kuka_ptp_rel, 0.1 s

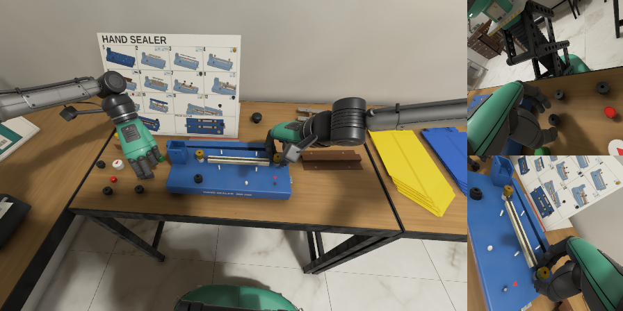R joints 120 46 -130 119 58 -33 53, 476 -81 77, 0 0 -100, 78 63 0, 21, tips 15 28 125, 24 63 126, 7 65 126, -10 40 66, -22 39 60. L joints 91 55 -100 81 119 -92 -124, 443 282 40, 0 0 -100, 83 56 0, 33, tips 16 -22 125, 24 -71 125, 7 -70 125, -10 -40 66, -21 -39 60. Torso joints 212. Base. Head 4 43. Camera 152 6 494, 61 6 -79, 8 -100 -1

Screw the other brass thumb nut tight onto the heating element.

R: PTP_REL {A1 2.09, A2 -1.54, A3 -2.66, A4 -1.06, A5 7.39, A6 3.56, A7 -9.17}
R: GRIP(14.3)
R: SET_thumb({thumb_x 0.0, thumb_y 2.9, thumb_z 0.5})
R: SET_index({index_x 0.1, index_y 3.3, index_z 0.1})
R: SET_middle({middle_x 0.0, middle_y 2.3, middle_z 0.7})
L: PTP_REL {A1 -0.08, A2 0.03, A3 0.17, A4 0.13, A5 -0.10, A6 -0.03, A7 0.15}
L: GRIP(33.5)
